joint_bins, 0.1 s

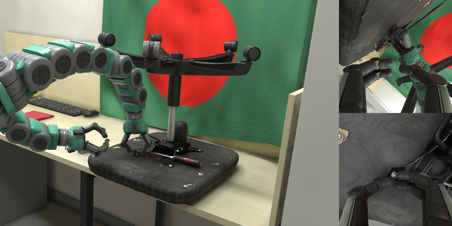R joints 2 21 4 11 -7 23 60, 805 -327 77, 12 -7 -99, 39 -92 11, 0, tips 0 -10 128, 12 10 130, -12 6 129. L joints -30 16 -11 30 4 -24 -115, 682 -267 157, 75 -65 -13, 57 53 63, 12, tips 0 15 129, 12 -14 130, -12 -14 130. Camera -406 -931 591, 90 36 -25, 39 -92 7

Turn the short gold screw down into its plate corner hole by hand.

125 128 130 128 126 128 172 0 128 128 128 128 128 128 128 128 128 128 128 128 128 128 128 128 25 128 128 128 128 128 128 128 128 128
